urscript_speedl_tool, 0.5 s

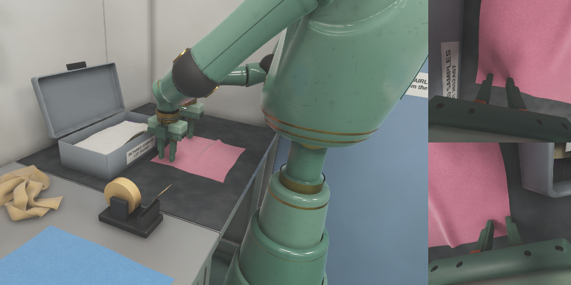R -65 434 991, 1 100 0, -93 1 36, 24. L -109 435 810, 0 100 0, 93 0 -36, 26. Base. Camera 455, 4 42 91, 100 -9 0

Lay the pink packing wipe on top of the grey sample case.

speedl(in_tool([-0.001, -0.075, -0.028, -0.01, 0.00, 0.00]), a=5) # right
rq_move(167) # right
speedl(in_tool([0.007, 0.055, -0.028, -0.01, 0.00, 0.00]), a=5) # left
rq_move(166) # left
set_base([0.000, 0.000, 0.000])
